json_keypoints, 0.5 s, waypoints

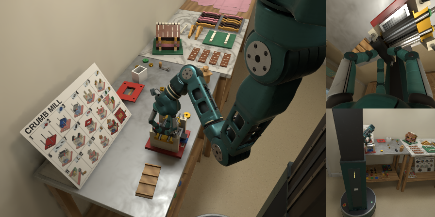R 362 -136 1000, 2 17 -98, -88 -46 -10, 23, tips 0 -18 150, 23 13 152, -13 8 149. Base. Camera 130 437 1700, 28 -67 -69, -92 -38 0
{"arm": {"points": [359.9, -156.7, 1117.8, 381.2, -125.7, 1001.9, 343.3, -145.7, 997.6], "thumb": [0.0, -17.6, 149.5], "index": [23.3, 13.4, 152.2], "middle": [-13.1, 7.6, 149.3]}, "base": [0.0, 0.0, 0.000]}

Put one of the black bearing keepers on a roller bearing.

{"arm": {"points": [359.9, -157.3, 1115.6, 374.7, -129.4, 999.0, 349.5, -142.6, 996.1], "thumb": [0.0, -15.0, 148.3], "index": [8.5, 4.6, 146.5], "middle": [-6.0, 3.6, 145.8]}, "base": [-0.4, 0.0, 0.000]}
